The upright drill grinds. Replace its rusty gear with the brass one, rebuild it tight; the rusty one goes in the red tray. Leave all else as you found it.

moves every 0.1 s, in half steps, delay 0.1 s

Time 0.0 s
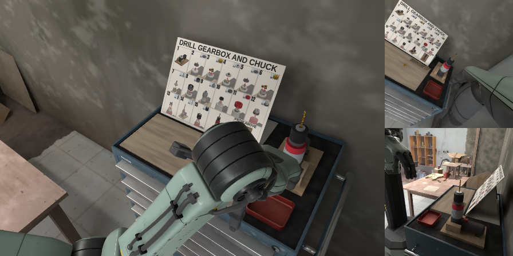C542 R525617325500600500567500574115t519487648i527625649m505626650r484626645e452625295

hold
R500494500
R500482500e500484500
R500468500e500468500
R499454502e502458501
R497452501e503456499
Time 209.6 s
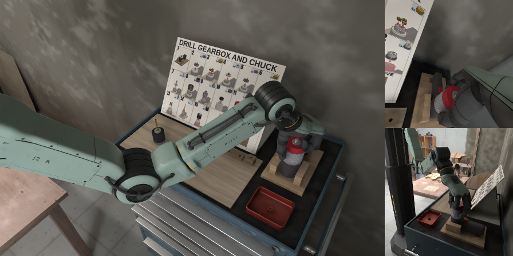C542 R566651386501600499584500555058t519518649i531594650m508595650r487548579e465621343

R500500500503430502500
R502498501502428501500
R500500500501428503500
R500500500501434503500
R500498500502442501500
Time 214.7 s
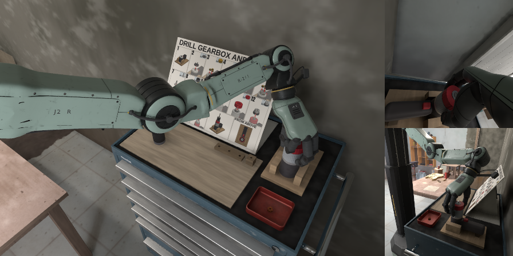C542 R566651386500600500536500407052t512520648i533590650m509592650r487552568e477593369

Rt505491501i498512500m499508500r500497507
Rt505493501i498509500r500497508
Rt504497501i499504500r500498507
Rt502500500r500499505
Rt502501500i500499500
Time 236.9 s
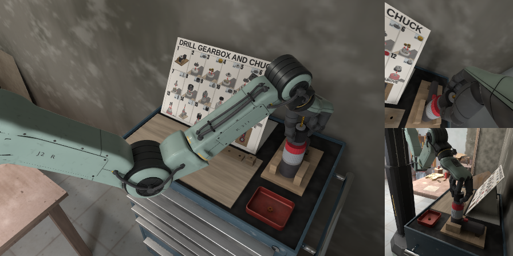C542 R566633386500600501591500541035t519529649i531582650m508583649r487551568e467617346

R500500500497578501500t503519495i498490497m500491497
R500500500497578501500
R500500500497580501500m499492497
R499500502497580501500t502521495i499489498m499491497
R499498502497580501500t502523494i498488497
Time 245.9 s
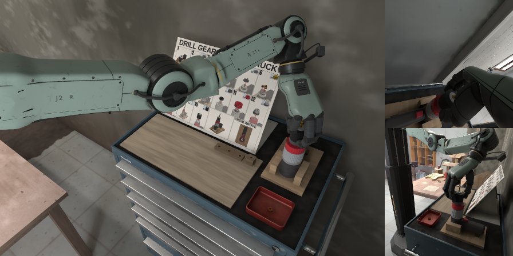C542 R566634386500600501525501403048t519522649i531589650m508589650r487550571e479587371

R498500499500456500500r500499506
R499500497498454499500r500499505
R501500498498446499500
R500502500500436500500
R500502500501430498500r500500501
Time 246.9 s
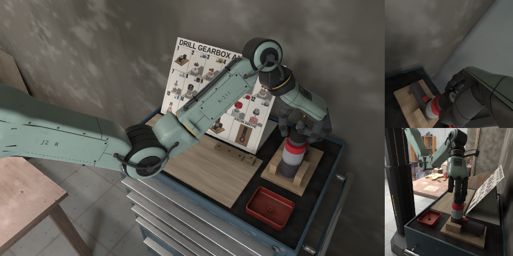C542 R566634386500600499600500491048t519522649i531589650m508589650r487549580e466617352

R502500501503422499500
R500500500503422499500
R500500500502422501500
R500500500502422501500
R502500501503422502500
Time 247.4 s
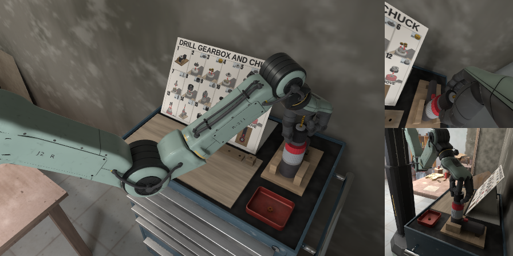C542 R566634386501600499579500561048t519522649i531589650m508589650r487549580e472614343

R500500500502424504500
R501500498501428503500
R500500500502430501500
R500498500503438502500
R500498500501448503500
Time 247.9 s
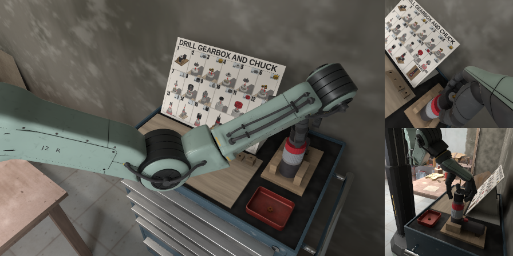C542 R566634386501600500521500598048t519522649i531589650m508589650r487549580e484599339

R500498500499454502500
R499498502500456500500t500502500i500498500m501499500
R500498500500462500500t500505500i500494500m501495500
R500498500500468500500
R498498499500478500500t500505500i500494500m500495500
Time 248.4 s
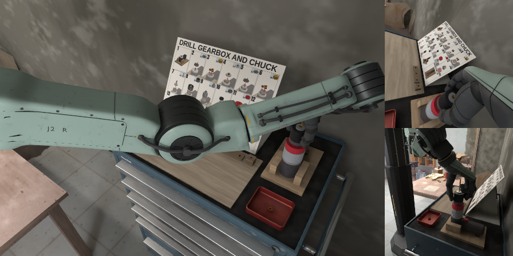C542 R566634386500600500479500598042t519525649i531586650m509587650r487549580e494579341

Rt501500500i500496500m500495500
Rt501509498i499495498m499496498r500500499
Rt502522494i499489496m499490496r500500496
Rt503532490i498485495m499487494
R500498500500508500500r500500496
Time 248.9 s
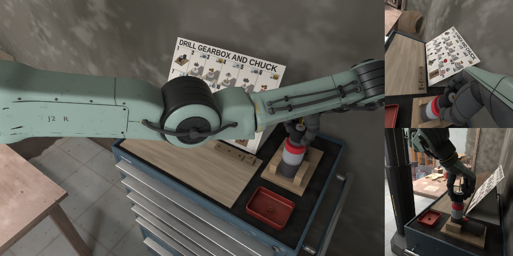C542 R566634386500600500473500596034t520529648i531581649m508583649r487549577e495577342

R500498500500520500500t503531490i498485496m500486495r500500497
R500498500500530500500t503530491m500487496r500500497
R499498502500538500500t503529491r500500497
R499498502500544500500t503526492i498487496m500488496r500501497
R500498500502546501500t502524493i498488497m500490496r500501497
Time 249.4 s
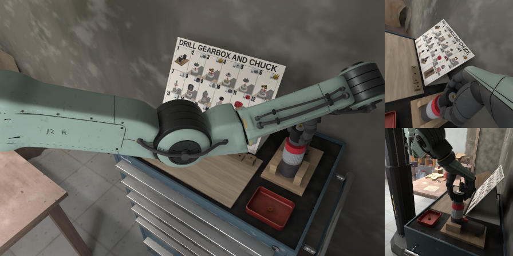C542 R566634386500600500498500600033t519529648i531581649m508583649r487549572e487594340

R500498500501550498500t502522494i498489497m500491497r500501497
R500498500500560500500t502521495i498490498r500501497
R499498502500568500500t502520495
R499500502500572500500t502519495m499491497r500502498
R500500500498576499500m500492497
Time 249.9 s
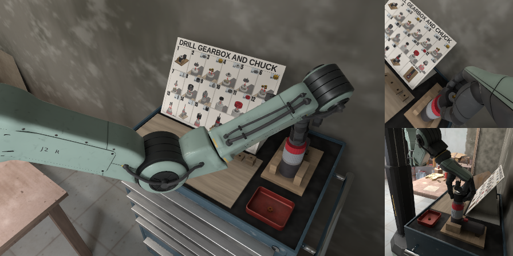C542 R566634386500600500552500585034t519529648i531581650m508583649r487550568e475611341

R500500500498578499500t502518496i499491498
R500500500498578499500t502519495i499490497
R500500500500578500500
R500500500500578500500
R500498500497578501500t503521494i498490497m499490497
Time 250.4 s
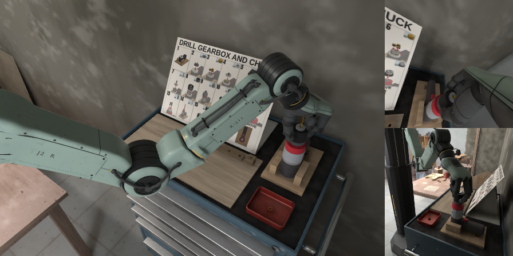C542 R566634386500600501596500526034t519529648i531581650m509583649r487552567e466618348

R500498500497578501500t503523494i498489497
R500500500497580501500
R500498500497582501500i498488497
R500498500497580501500
R500498500498576499500
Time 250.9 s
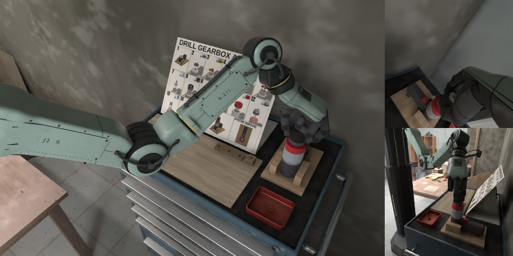C542 R566634386500600501588500452034t519529648i531581649m508583649r487552567e468610361

R498498499500572500500
R498498499499564502500
R498498499499554502500
R498498499500548500500
R500498500500546500500t502522494i498489497
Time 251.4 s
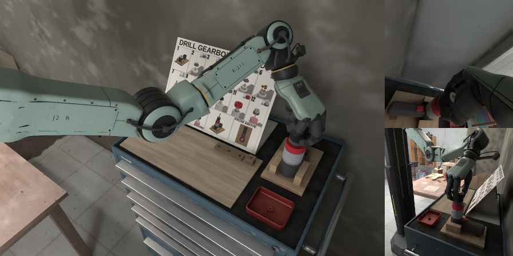C542 R566634386500600500544500410034t519529648i531582650m508583649r487552567e477593369

R500498500499540502500t501510498i499495499m500495499
R498498499500534500500t501500500i501500500m500499500
R498498499500524500500t500499500i500501500m500501500
hold
Rt500500499i499501500m500501500
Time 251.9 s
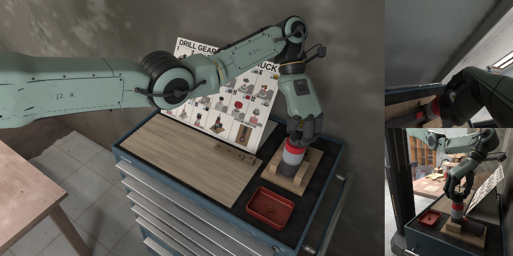C542 R566634386500600500514500401037t519527648i531583650m508584650r487552567e483577373

Rt500499500i500502500m500502500
R500500500500494500500t500496500i500504500m500504500
R500500500500480500500i500504500
R500500500502468501500t500498500r500499502
R498500499500462500500i500502500m500501500r500497507
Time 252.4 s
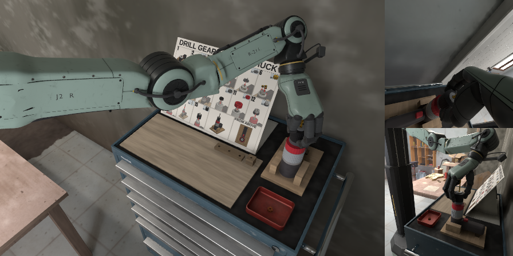C542 R566634386500600500524500403045t519524648i531587650m508588649r487552567e480586371

R498500499500456500500r500497509
R498500499500454500500m500501500r500498508
R500500500501448498500r500499506
R500502500501438498500
R500502500500430500500r500500502
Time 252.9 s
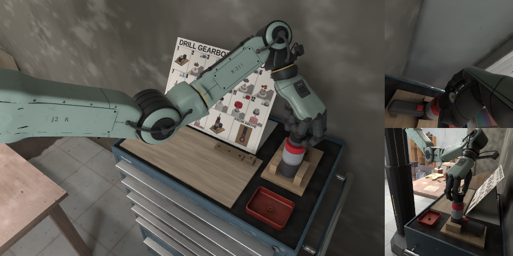C542 R566634386500600500565500424046t519524648i531589650m508589650r487548578e471605364

R500500500500424500500
R498500499500422500500
R498500499501420498500
R500500500503420499500
R500502500502422501500
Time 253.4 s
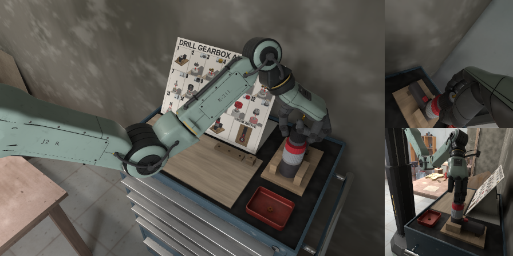C542 R566634386500600499599500488046t519524648i531589650m508589650r487548579e466617352

R502502501502422501500
R502502501502422501500
R501500498502422501500
R500500500503422502500
R500500500503422502500
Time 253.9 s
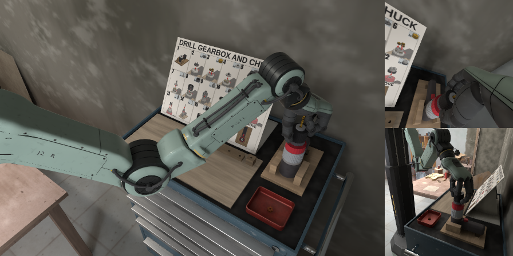C542 R566634386500600499581500559046t519524648i531589650m508589650r487548579e471615343

R501498498502424501500
R500498500502426501500
R499500502502428504500
R500500500501436503500
R500498500502448501500
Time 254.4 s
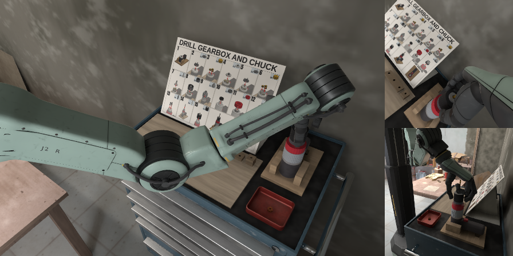C542 R566634386500600500523500597046t519524648i531589650m508589650r487548579e484600340

R500498500502454501500
R500498500499456502500
R500498500499460502500t501503500i500496500m500496500
R500498500500466500500t501504500
R500498500500476500500i500495500m500496500
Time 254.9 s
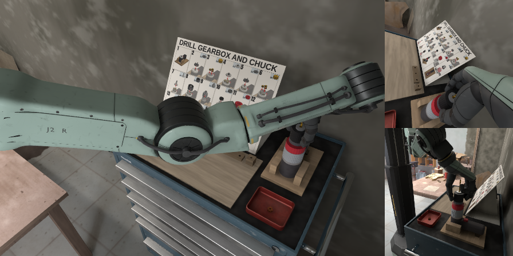C542 R566634386500600500480500598043t519525648i531587650m508587650r487548579e494580341

Rt500503500i500495500m500496500
R500498500500500500500t500498500m500496500
R500500500500504500500t500504500i500499500m500499500
R500500500t501518496i499493498m500493497r500500497
R498500499500502500500t503531491i498487496m500488495r500500496
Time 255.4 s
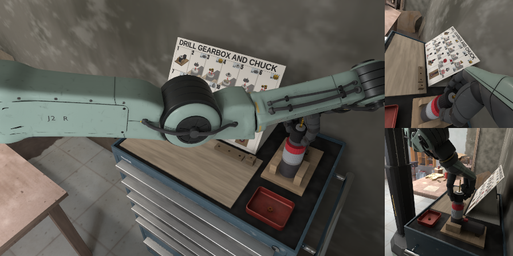C542 R566634386500600500474500597038t520526648i531583650m508583650r487548579e495577341

R500500500500508500500t503533489i498485495m500486494
R500500500500520500500t503533490i498484496m500484495r500500497
R499498502500532500500r500500497
R499498502500542500500t503531491m499485495r500500497
R499500502500546500500t504528491i498486496m499486495r500501497
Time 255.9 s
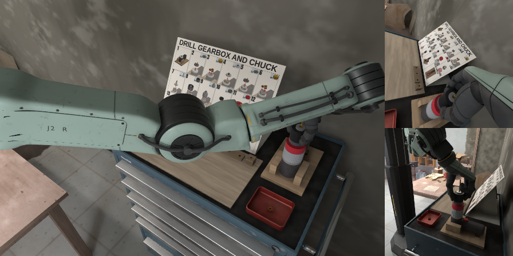C542 R566634386500600500493500600034t519529648i531581650m508582649r487548574e489591340

R500500500501546498500t503524493i498489497m499489496r500501497
R500500500501554498500t503519496i498491498m500491497r500501497
R499500502500566500500t502517496i499492498m500492497r500501497
R499500502500572500500t502516496i499492498
R500500500500574500500t502516497m500493498r500501498
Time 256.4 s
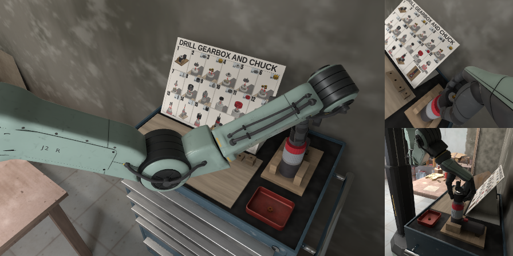C542 R566634386500600500546500589034t519529648i531582650m508583649r487550569e477609340

R499500502500576500500t502517496m500492497r500502499
R499500502498578499500t503520495i498490497m500490497
R500500500497576501500
R500500500499578502500t503521495
R499500502498578499500t503522495
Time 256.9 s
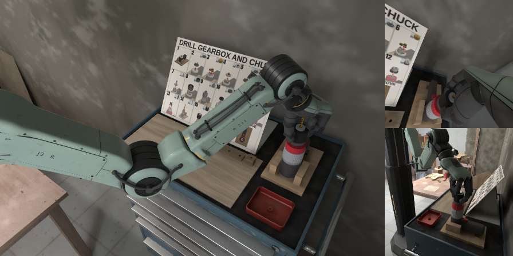C542 R566634386499600501594500535034t520529648i531582650m508583649r487552568e467617347

R499500502498578499500t503522494
R500500500497578501500
R500500500497580501500
R500500500497580501500
R500500500497578501500
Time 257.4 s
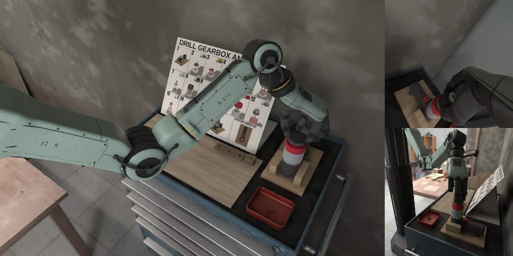C542 R566634386500600501592500461034t520529648i531582650m508583650r487552568e467612359

R500500500499574502500
R500500500499570502500
R500500500497562501500
R500500500497552501500
R500500500499546502500
